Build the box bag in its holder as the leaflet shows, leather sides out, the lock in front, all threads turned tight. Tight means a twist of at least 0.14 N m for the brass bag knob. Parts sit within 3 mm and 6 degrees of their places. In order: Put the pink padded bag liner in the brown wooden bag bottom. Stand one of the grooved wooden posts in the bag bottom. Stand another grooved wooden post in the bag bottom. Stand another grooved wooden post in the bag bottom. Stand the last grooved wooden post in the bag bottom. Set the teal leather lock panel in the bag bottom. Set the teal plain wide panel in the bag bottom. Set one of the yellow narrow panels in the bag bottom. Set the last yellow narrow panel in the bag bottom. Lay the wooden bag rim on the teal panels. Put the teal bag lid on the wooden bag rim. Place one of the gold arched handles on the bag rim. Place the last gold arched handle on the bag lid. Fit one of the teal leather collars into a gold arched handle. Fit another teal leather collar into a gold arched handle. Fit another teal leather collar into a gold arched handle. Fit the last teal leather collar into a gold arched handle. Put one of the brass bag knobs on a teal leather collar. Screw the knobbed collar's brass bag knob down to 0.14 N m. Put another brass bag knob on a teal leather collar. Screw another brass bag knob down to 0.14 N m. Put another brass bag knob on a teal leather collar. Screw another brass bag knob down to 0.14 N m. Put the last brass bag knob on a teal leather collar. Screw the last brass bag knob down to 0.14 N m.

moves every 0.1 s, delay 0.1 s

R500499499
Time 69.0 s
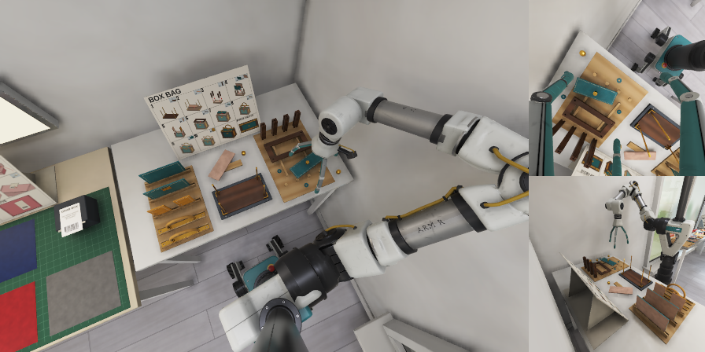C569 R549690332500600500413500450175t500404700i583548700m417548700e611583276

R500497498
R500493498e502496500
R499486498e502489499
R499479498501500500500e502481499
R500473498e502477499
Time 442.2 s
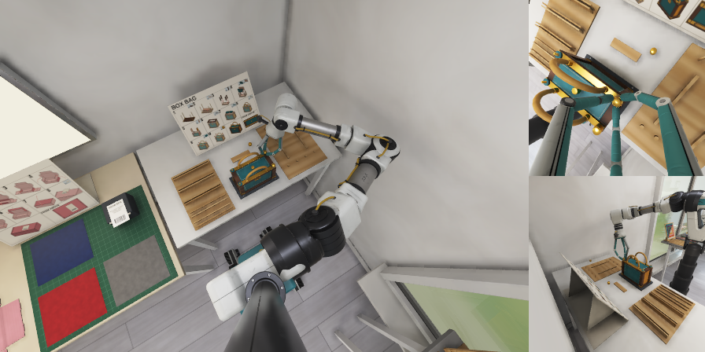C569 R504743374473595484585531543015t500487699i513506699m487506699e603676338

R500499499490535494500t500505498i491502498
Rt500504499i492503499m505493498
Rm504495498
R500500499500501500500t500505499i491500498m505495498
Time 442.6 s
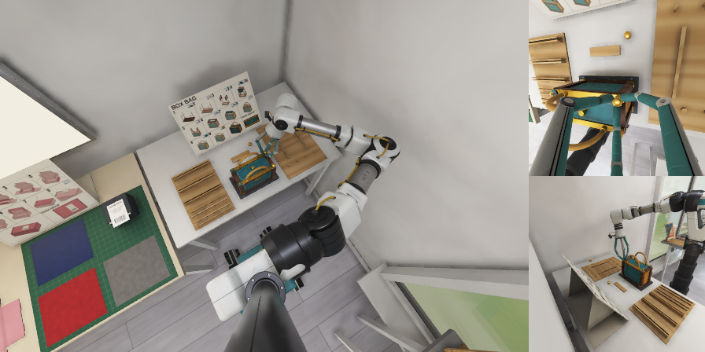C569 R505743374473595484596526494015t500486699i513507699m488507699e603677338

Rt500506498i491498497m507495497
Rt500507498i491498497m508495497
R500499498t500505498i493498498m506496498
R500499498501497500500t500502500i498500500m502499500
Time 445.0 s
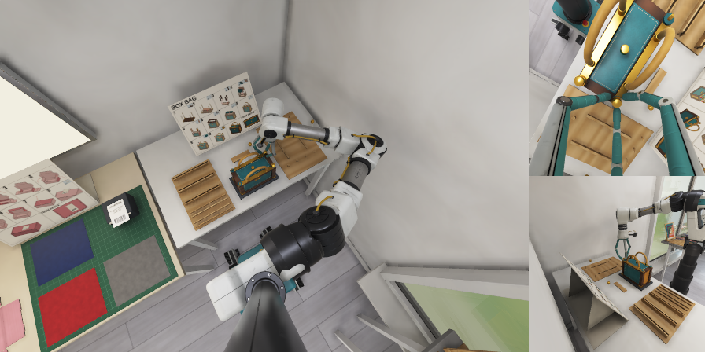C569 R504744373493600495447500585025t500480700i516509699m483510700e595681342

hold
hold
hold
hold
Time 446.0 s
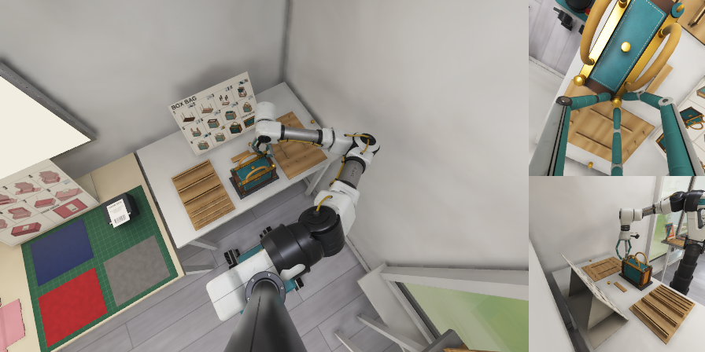C569 R505744374500600500447500585025t500480700i516509699m483510700e591683345

hold
Rt500506500i497498501m505497500
hold
Rt500505500i496498500
Rt500504498i495497498m504498498
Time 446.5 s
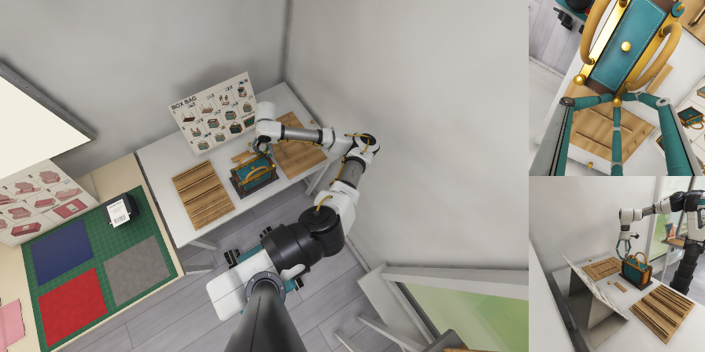C569 R505744374500600500447500585017t500485700i514508700m488507700e591683345

Rt500507497i492495497m508496497
Rt500506497i494496497m506496497
Rt500506498i492496497m506496497
Rt500507498i491495497m508495497
Rt500509497i488494496m510494496
Rt500510497i488493495m511493496
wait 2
R499498499500504500500
R499498499500509500500
R499498499500512500500
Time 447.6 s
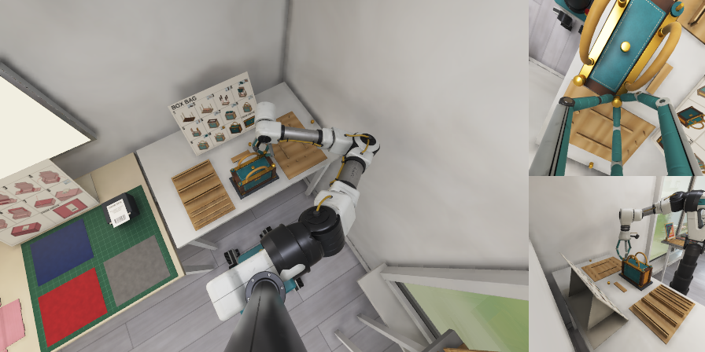C569 R505744374500600499449500586014t500486699i513506699m489506699e591683345

R500498499500513500500
R500498499500513500500i487496496
R499498498500513500500
R499498498500513500500i486496495m510491495
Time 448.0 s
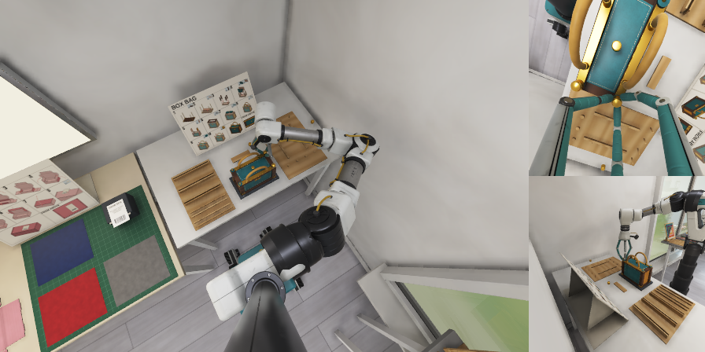C569 R505744374500600499462501592014t500486699i513506699m490507699e591684345

R499498498500513500500t500510497i485496495
R499498499500513500500m511490495
R499498499500513499500t500511496i483495494m512489494
R499498499500510499500m511488494
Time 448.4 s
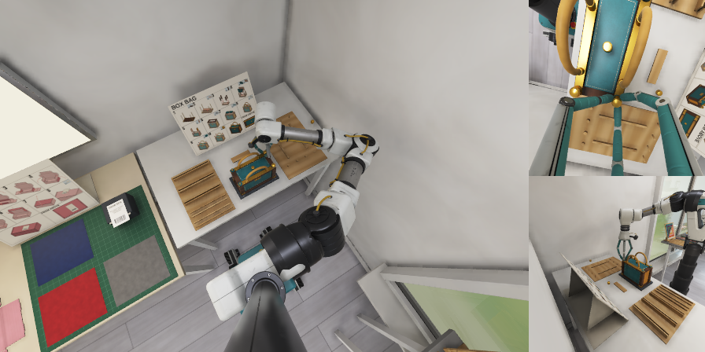C569 R505744374500600499476501597014t500486699i512507699m490508699e590684344

R499498498500508500500i486494495m510488495
R499498498501505500500
R500498498501505500500
R500498498500504500500t500512496i485494494m510487494
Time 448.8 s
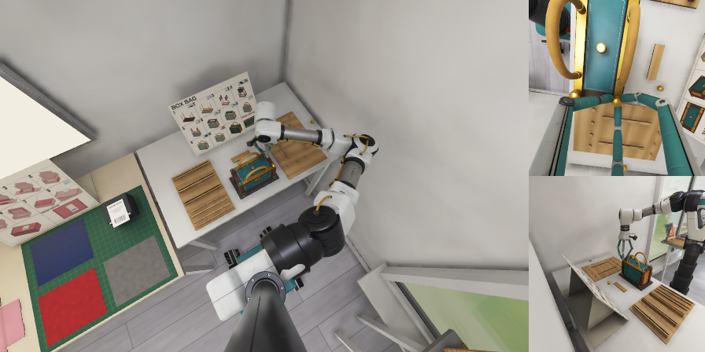C569 R505744374500600500485500599014t500486699i512507699m491508698e590685344

R499498498500505500500
R499498498500505500500
R499498498500505500500m510486494
R499498498500504500500
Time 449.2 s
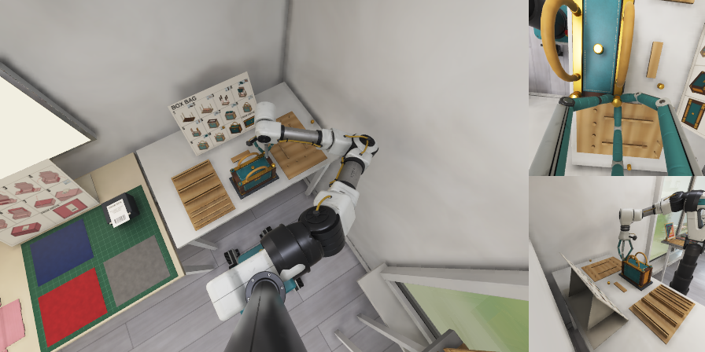C569 R505744374500600500490500599013t500486699i512507699m491508698e590685344

R499498498500504500500e503496500
R499498498500504500500i484493494m510485494
R499498498500505500500
R500498498500505500500
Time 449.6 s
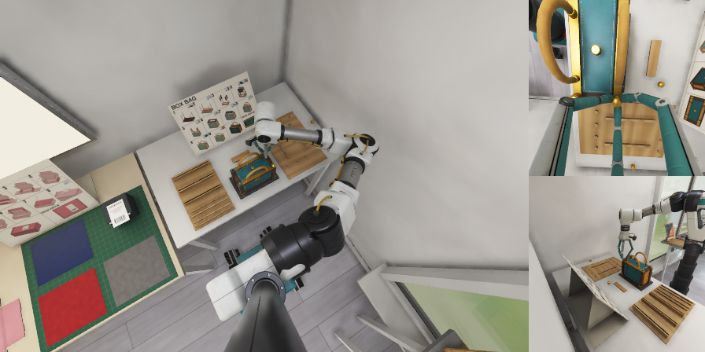C569 R504744374500600499494501600013t500486699i512507699m490507698e590684344

R500498499500505500500i485494494m509484494
R500498499500505500500
R499498499500505500500
R499498498501505500500
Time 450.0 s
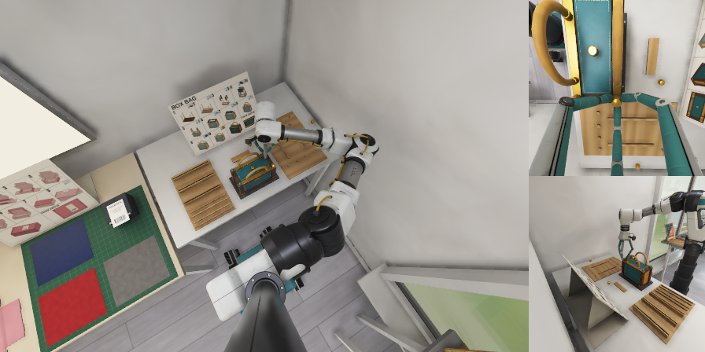C569 R505744374500600499500501600013t500486699i512506699m490507698e590684344

R499498498501504500500t500513496i484494494m510484494
R500498498500504500500
R500498499500504500500m510483494
R500498499500505500500
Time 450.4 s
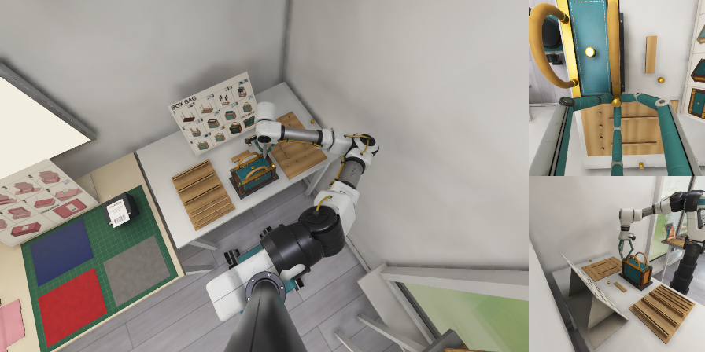C569 R504744374500600499504501600013t500486699i511506699m490507698e590684344

R499498498500505500500
R499498498500505500500i486494495m509484494
R499498498500505500500
R499498498500505500500
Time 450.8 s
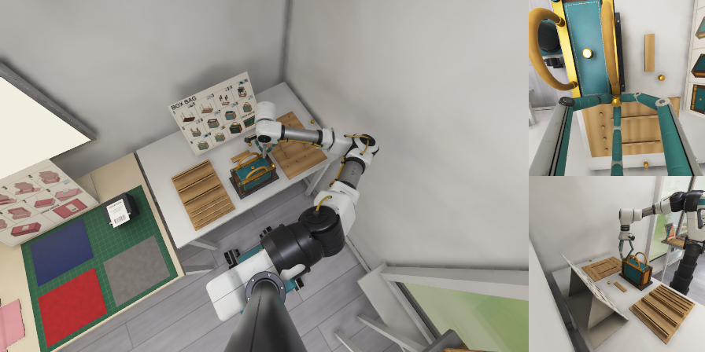C569 R505744374500600499510501600013t500486699i511506699m490506698e590684344

R499498498500505500500
R499498498500504500500t500512496i487495495m508484494
R499498499500504500500
R499498499501505500500
